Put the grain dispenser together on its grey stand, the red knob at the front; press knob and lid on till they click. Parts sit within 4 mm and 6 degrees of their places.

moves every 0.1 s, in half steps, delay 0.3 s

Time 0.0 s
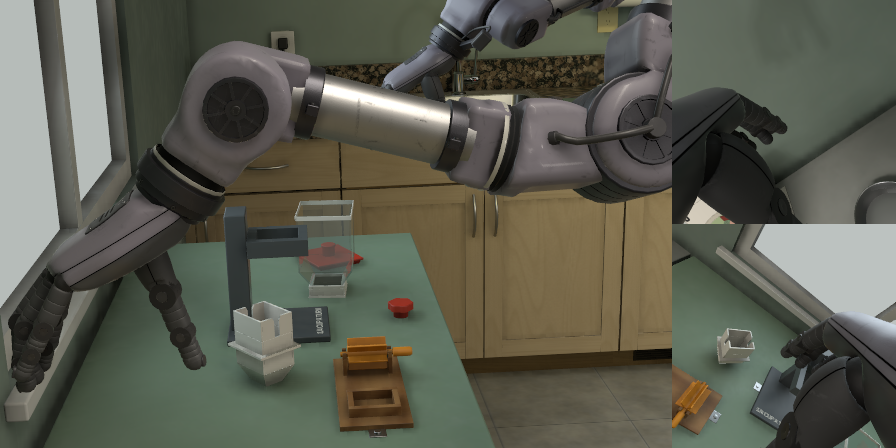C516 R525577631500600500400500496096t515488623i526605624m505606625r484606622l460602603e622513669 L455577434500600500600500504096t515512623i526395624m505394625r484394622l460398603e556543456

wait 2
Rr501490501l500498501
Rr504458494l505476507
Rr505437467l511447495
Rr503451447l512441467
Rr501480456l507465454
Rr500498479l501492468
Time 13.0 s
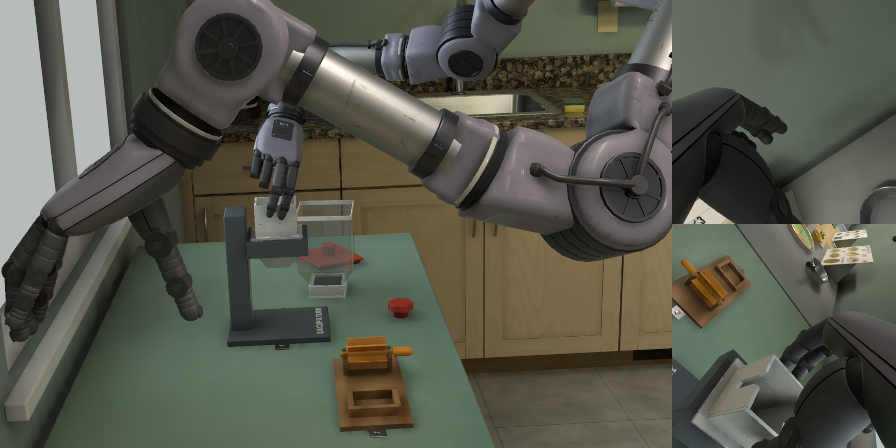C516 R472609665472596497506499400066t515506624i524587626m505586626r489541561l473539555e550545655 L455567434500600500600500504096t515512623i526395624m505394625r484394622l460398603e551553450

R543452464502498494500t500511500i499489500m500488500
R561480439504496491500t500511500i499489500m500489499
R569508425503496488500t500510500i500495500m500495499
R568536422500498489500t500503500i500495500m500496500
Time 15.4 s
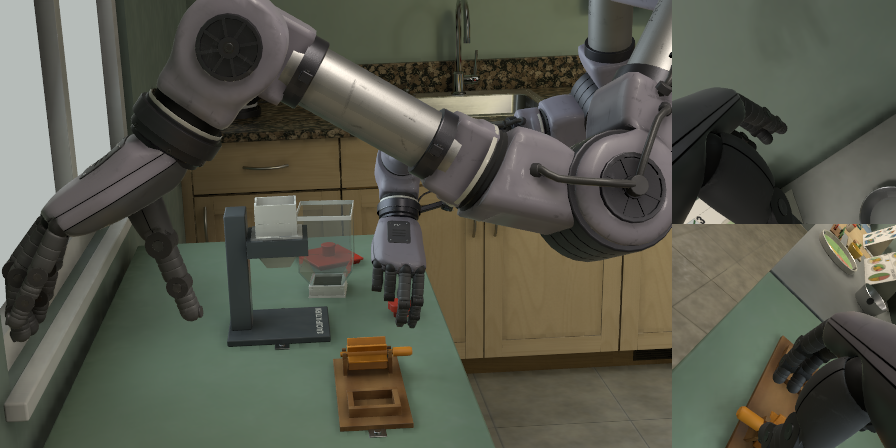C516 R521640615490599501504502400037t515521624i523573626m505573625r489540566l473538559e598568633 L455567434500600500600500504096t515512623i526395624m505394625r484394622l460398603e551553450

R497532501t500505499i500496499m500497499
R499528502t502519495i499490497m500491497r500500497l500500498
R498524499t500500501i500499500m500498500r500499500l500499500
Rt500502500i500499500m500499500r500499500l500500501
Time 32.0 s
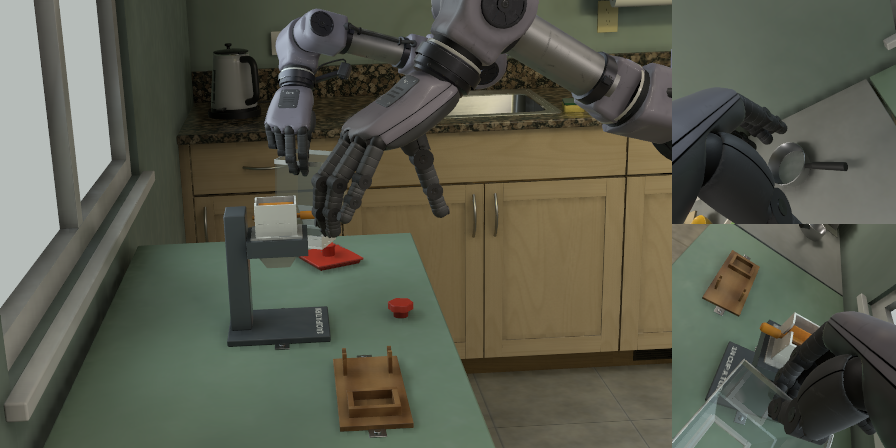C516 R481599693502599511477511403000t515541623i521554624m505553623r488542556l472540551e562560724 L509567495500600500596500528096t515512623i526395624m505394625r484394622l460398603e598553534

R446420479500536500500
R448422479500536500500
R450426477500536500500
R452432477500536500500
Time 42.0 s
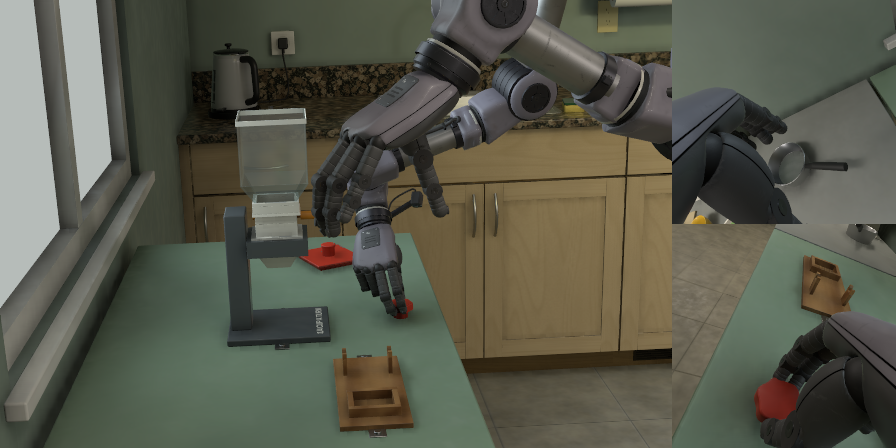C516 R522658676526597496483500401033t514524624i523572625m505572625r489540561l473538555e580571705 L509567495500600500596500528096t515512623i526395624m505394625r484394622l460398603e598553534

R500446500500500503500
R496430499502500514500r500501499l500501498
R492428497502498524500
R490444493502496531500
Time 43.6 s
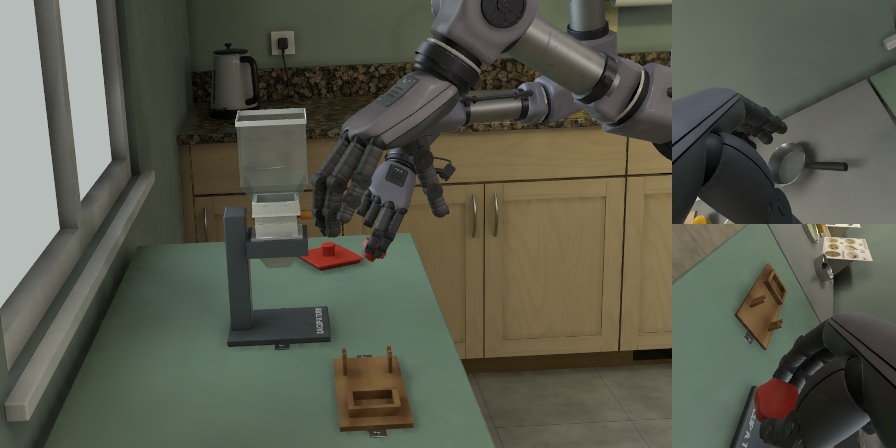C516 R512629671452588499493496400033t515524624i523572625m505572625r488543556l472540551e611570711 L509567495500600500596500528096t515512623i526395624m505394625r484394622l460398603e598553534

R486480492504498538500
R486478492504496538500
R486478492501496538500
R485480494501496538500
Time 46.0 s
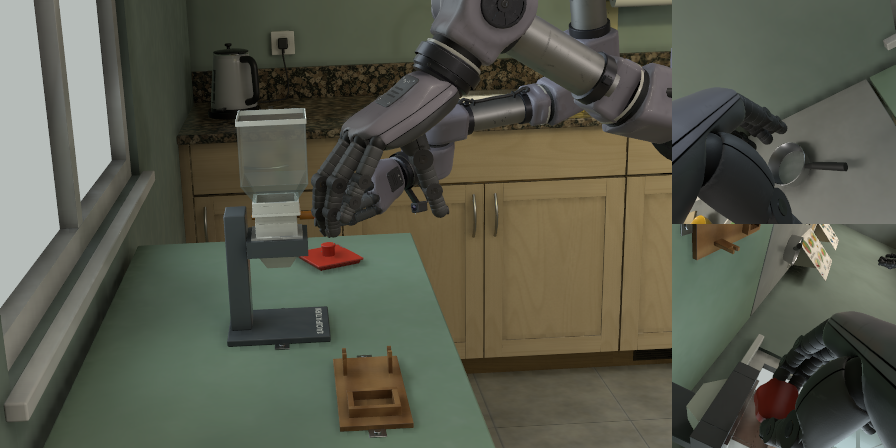C516 R494614667404527496504500400033t515524624i523572625m505571625r488543556l472540551e612570713 L509567495500600500596500528096t515512623i526395624m505394625r484394622l460398603e598553534

hold
hold
R496500499
R490500500
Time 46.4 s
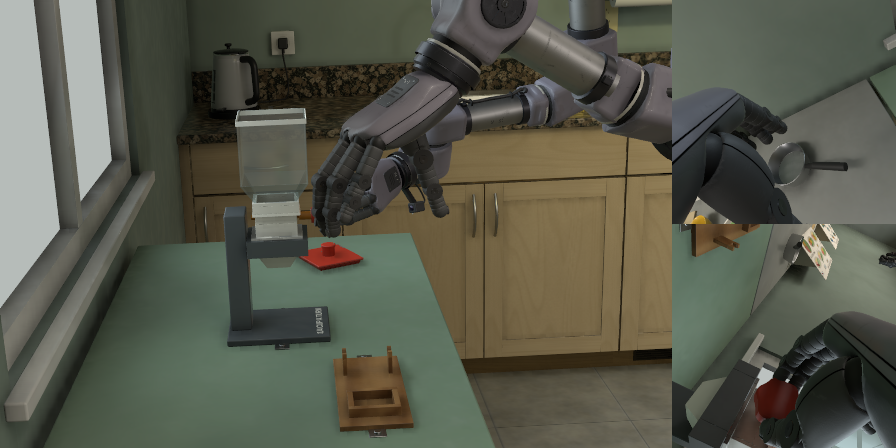C516 R493614667404527497504500400033t515524624i523572625m505571625r488543556l472540551e611570712 L509567495500600500596500528096t515512623i526395624m505394625r484394622l460398603e598553534

R486500499
R483498500
R480498500
R477498500
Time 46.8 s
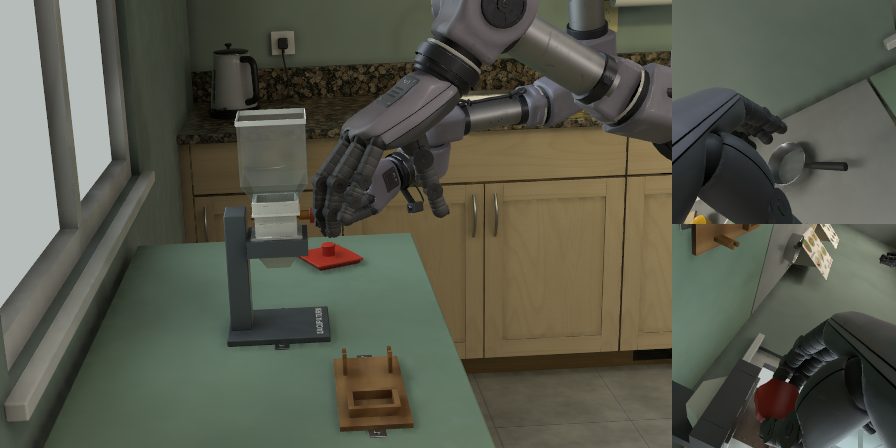C516 R492614667404527496504500400033t515524624i523572625m505571625r488543556l472540551e610570712 L509567495500600500596500528096t515512623i526395624m505394625r484394622l460398603e598553534

R476498499
R476498499
hold
hold
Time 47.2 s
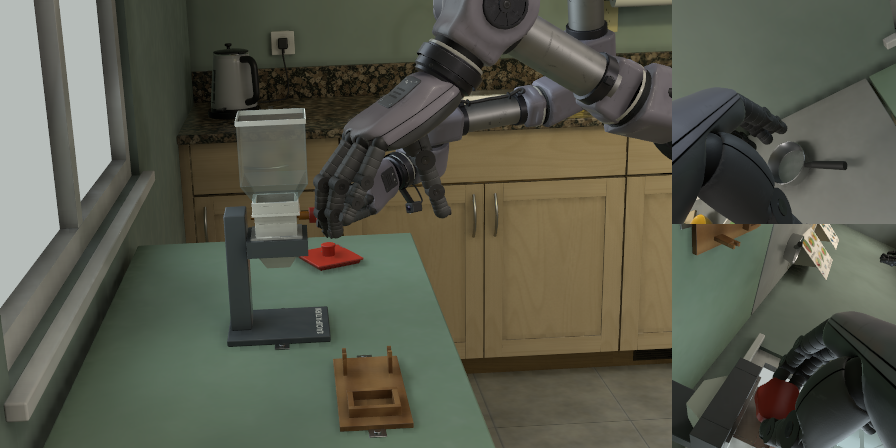C516 R492614667404527496504500400033t515524624i523572625m505571625r488543556l472540551e609570712 L509567495500600500596500528096t515512623i526395624m505394625r484394622l460398603e598553534

R486498499
R493498500
R498498499
R503500500t503531489i499484496m500484495
R503500500t501511498i500494499m500494499
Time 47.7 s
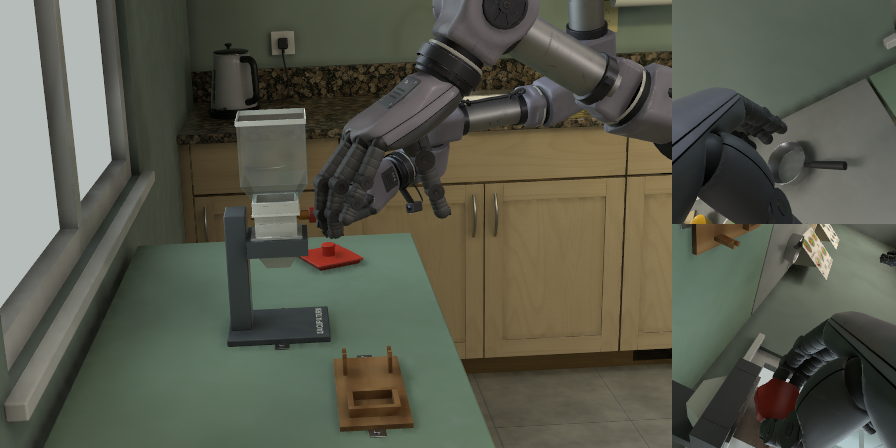C516 R492614667404527496504501400033t515524624i523572625m505571625r488543556l472540551e610570712 L509567495500600500596500528096t515512623i526395624m505394625r484394622l460398603e598553534

Rt500499500i500500499m500500499
Ri500501500
Rt500500499m500501500
Ri500501500m500501500
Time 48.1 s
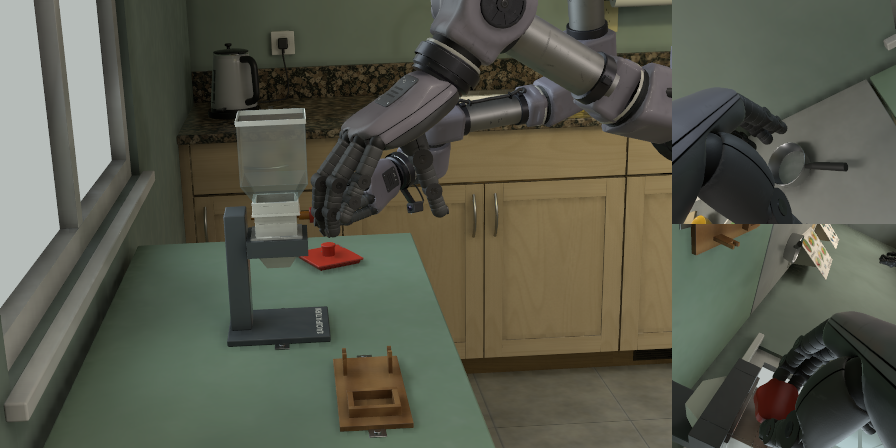C516 R492614666404527497504500400034t515523624i523572625m505572626r488543556l472540551e611570712 L509567495500600500596500528096t515512623i526395624m505394625r484394622l460398603e598553534

Rt500498500i500503500m500503500
Rt500496500i500504500m500504500
Rt500497500
Rt500497500i500501500m500501500r500498504l500499503
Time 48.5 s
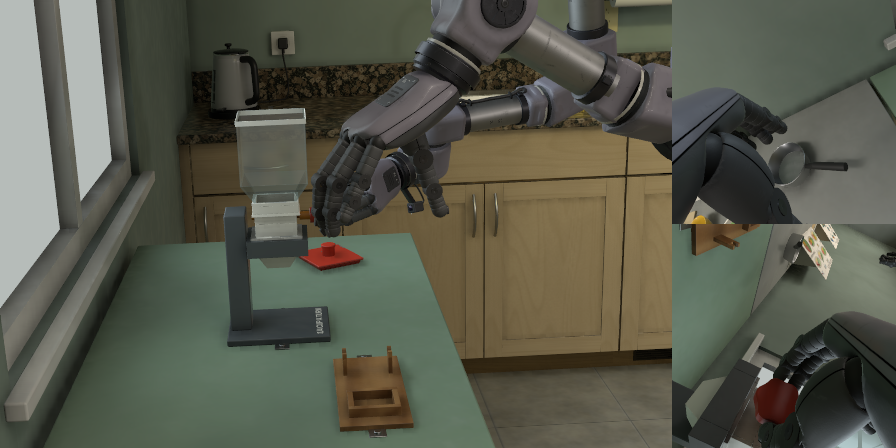C516 R492614667404527497504500400038t515521624i523574625m505574625r488543556l472540551e611570712 L509567495500600500596500528096t515512623i526395624m505394625r484394622l460398603e598553534

Rt500499500i500499500m500499500r500497506l500499504
Rt500501500i500498500m500498500r500498507l500499505
Ri500498500r500499506l500499504
R504498501t500498500i500502500m500502500r500500504l500499504
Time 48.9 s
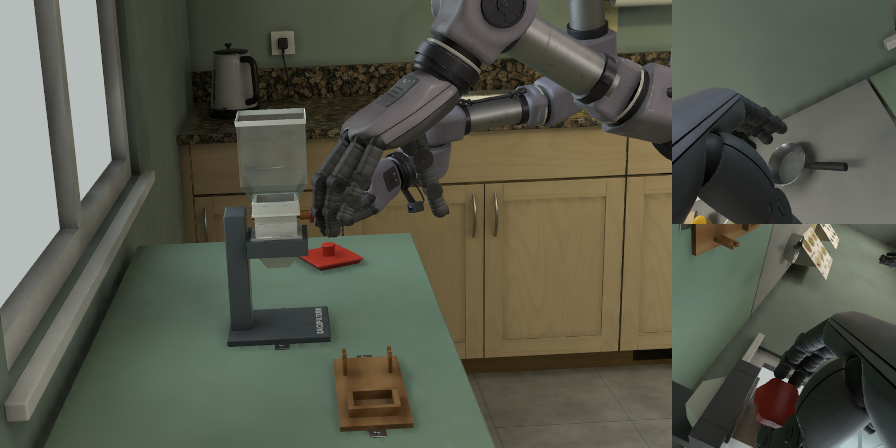C516 R492614667404527497504500400045t515518624i523577625m505577625r488542557l472540552e611570712 L509567495500600500596500528096t515512623i526395624m505394625r484394622l460398603e598553534

R524496501t500494500i501506500m500507500
R548494503498500499500t500493500i501507500m500508500
R559496514494504491500m500505500
R554500525492506481500t501500500i500499500m500499500
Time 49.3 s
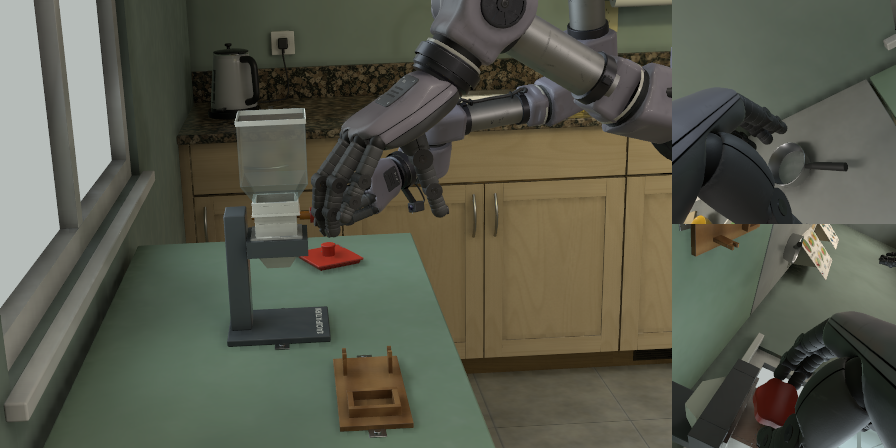C516 R493614667404527497504501400046t515517624i523577625m505577625r489540565l473538559e611570712 L509567495500600500596500528096t515512623i526395624m505394625r484394622l460398603e598553534

R532506534489508474500t500502500
R513512540487510470500
R503516542487512468500
R502518544485514466500
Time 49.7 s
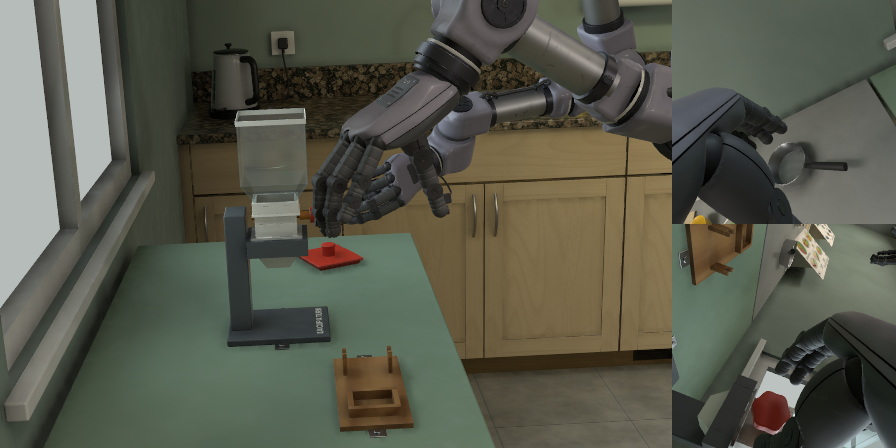C516 R505614671407536498501496400055t515512624i524582625m505582625r489540566l473538559e621566716 L509567495500600500596500528096t515512623i526395624m505394625r484394622l460398603e598553534

R501520546485516466500
R499518544486516469500
R498518546487518470500
R497518550487520470500
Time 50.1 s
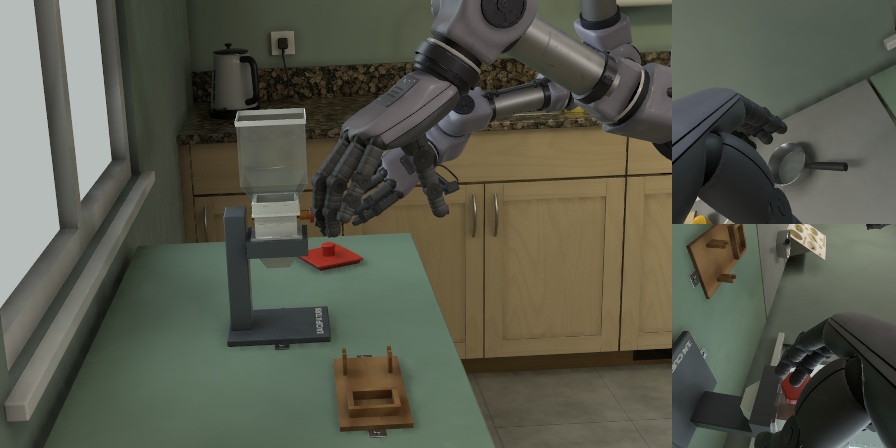C516 R506618680418558501489487401052t515513624i524580625m505581625r489540566l473538559e620564722 L509567495500600500596500528096t515512623i526395624m505394625r484394622l460398603e598553534

R496518552487522470500
R495518554489524472500
R493516552489526474500
R492516554489526474500
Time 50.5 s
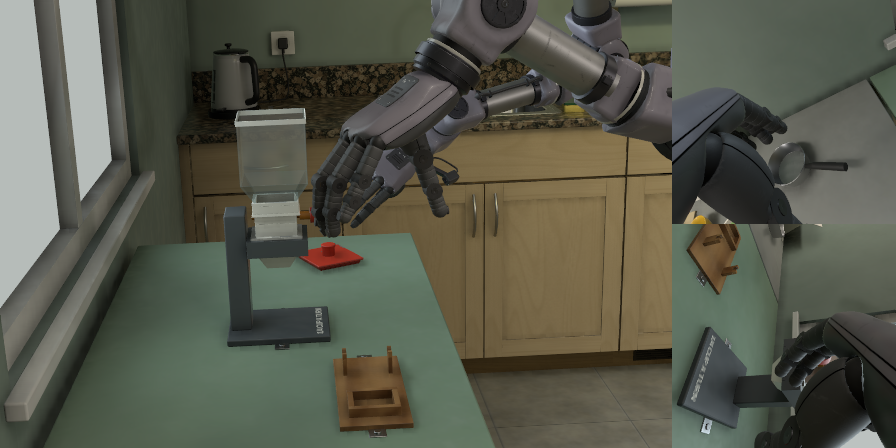C516 R506622689431573504475482405052t515513624i524580625m505581625r489540566l473538559e617562729 L509567495500600500596500528096t515512623i526395624m505394625r484394622l460398603e598553534

R491516556489528474500
R490516557489528474500
R490516557490530477500
R487516560490530480500
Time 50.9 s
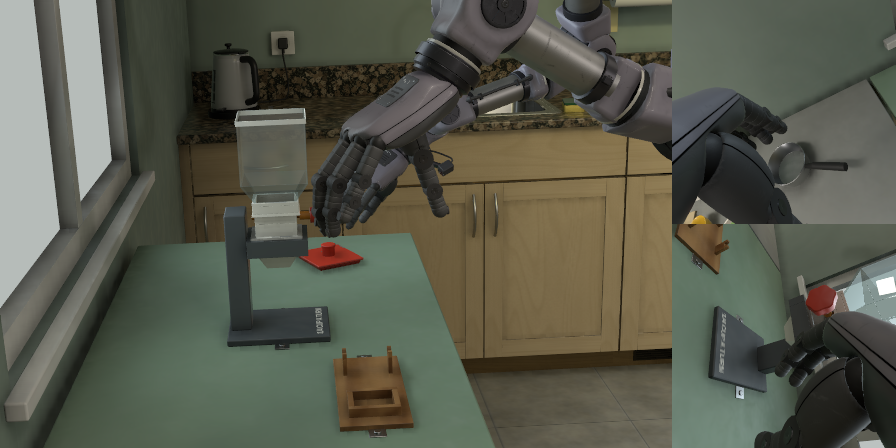C516 R505626701449585508455481413052t515513624i524580625m505581625r489540566l473538559e613559735 L509567495500600500596500528096t515512623i526395624m505394625r484394622l460398603e598553534

R487518558490530480500
R487516558492532481500
R486514559492534481500
R486514559492532484500
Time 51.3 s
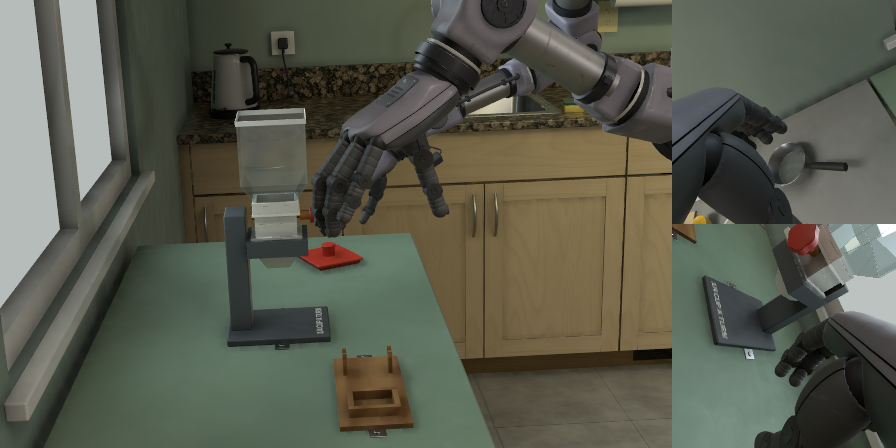C516 R503630714467594510434484427052t515513624i524580625m505581625r489540566l473538559e607557741 L509567495500600500596500528096t515512623i526395624m505394625r484394622l460398603e598553534

R482514561492532487500
R480514563492536487500
R480514563492536487500
R480514563493536490500
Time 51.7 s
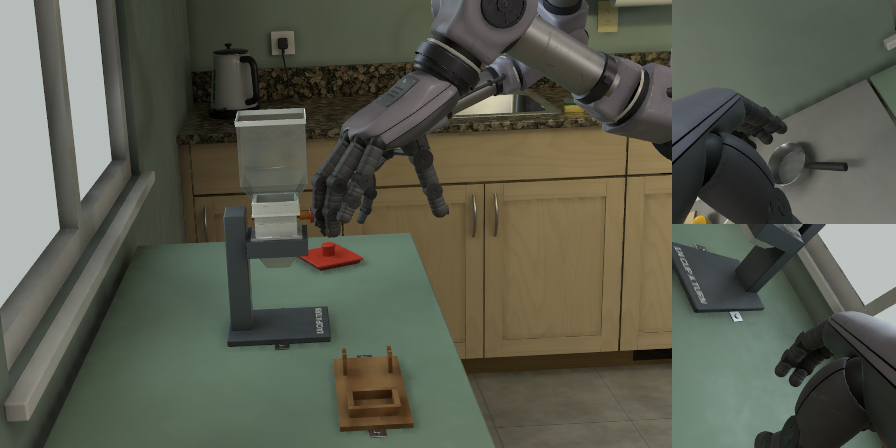C516 R501634726482598509417490445052t515513624i524580625m505581625r489540566l473538559e602555744 L509567495500600500596500528096t515512623i526395624m505394625r484394622l460398603e598553534

R480514563493536492500
R480514563494536495500
R479512562494536495500
R481510556495532496500
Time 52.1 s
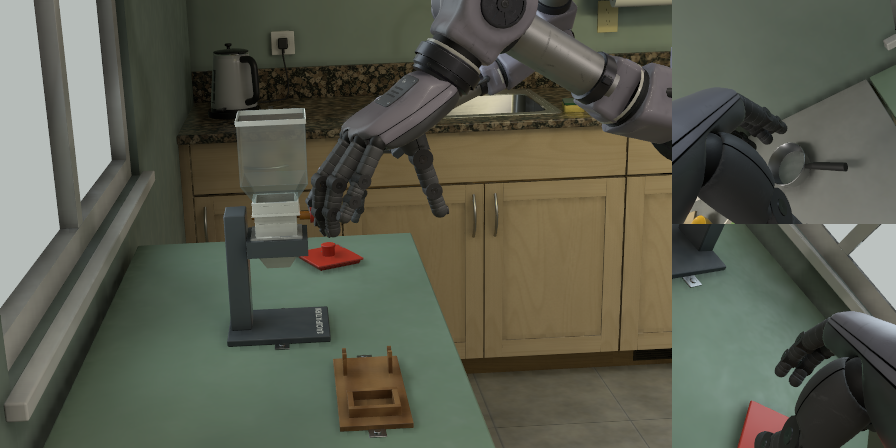C516 R496637741494600505404496473052t515513624i524580625m505581625r489540566l473538559e596554745 L509567495500600500596500528096t515512623i526395624m505394625r484394622l460398603e598553534

R485508544498526496500
R489508532498518496500
R494504515498510499500
R498502506
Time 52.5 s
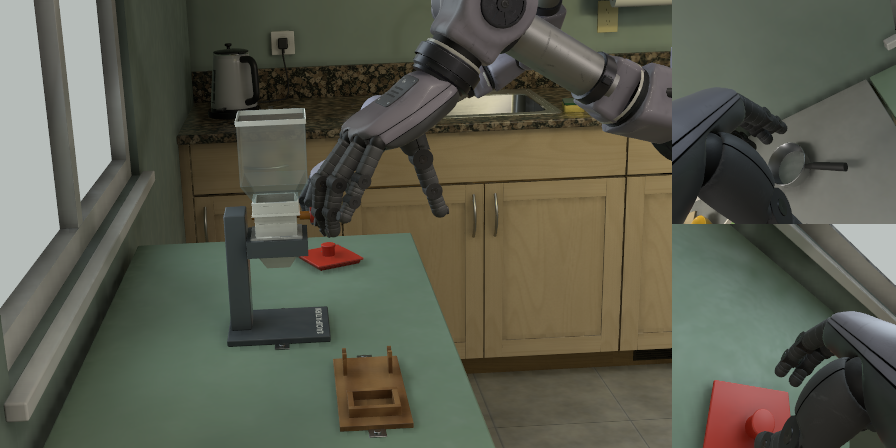C516 R493639752498600501400499496052t515513624i524580625m505581625r489540566l473538559e590555744 L509567495500600500596500528096t515512623i526395624m505394625r484394622l460398603e598553534

hold
R500500500
hold
hold
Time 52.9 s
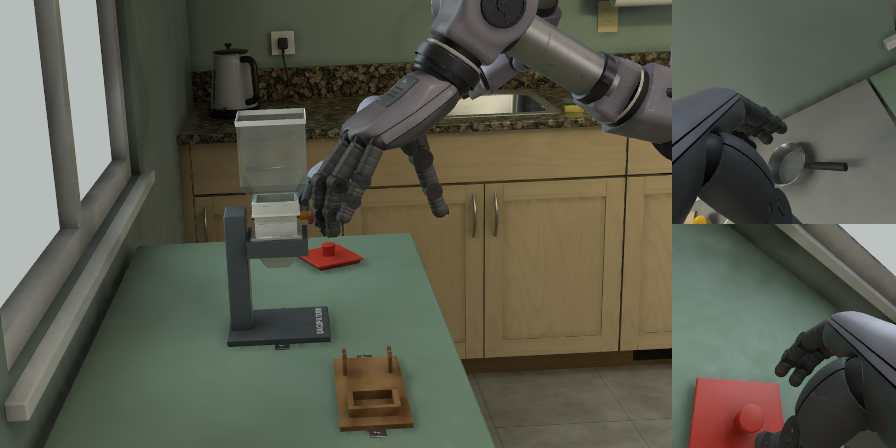C516 R492641757500600500400500505052t515513624i524580625m505581625r489540566l473538559e587555743 L509567495500600500596500528096t515512623i526395624m505394625r484394622l460398603e598553534

R500520500
R500540500t500502500i500498500m500498500
R500546497t500504500
R501542498t501512499i500494500m500495499r500500498l500500499
R500538500t500501500i500498500m500498500r500500501l500499500
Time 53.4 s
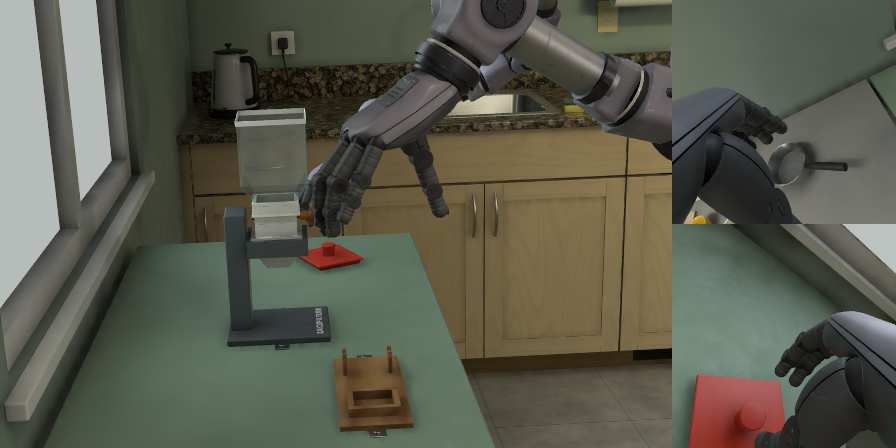C516 R491643757500600500400500504052t515514624i524580625m505581625r489540566l473538559e586556742 L509567495500600500596500528096t515512623i526395624m505394625r484394622l460398603e598553534

R500534500t500501500i500496500m500495500r500500501
R499528502t500507499i500495499m500496499r500500501
R500524500t502523495i499489498m500490497r500500497l500500498
R500514500t500499501i500500501m500499501r500500501l500501500
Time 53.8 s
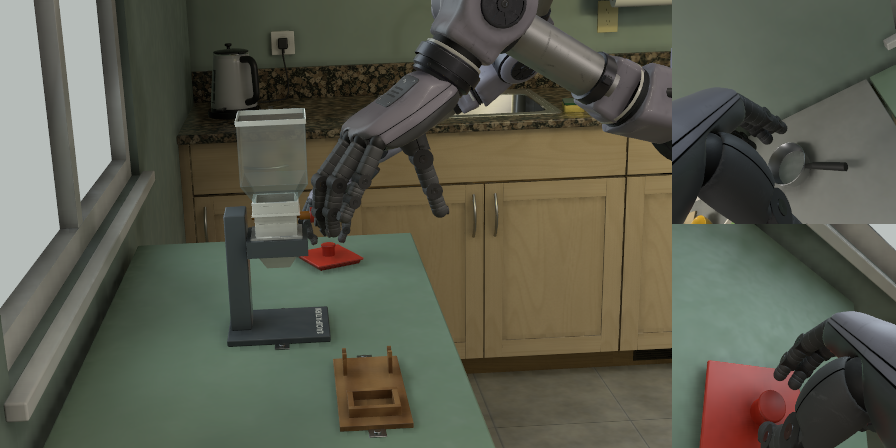C516 R491652757500600500400500504042t515520624i523576625m505577625r489540565l473537559e581559735 L509567495500600500596500528096t515512623i526395624m505394625r484394622l460398603e598553534

Ri500503501m500502502r500500501l500500501
Rt499488502i500504501m500504502
Rt500500501i500498500m500499500
Rt500507500i499493500m500494500
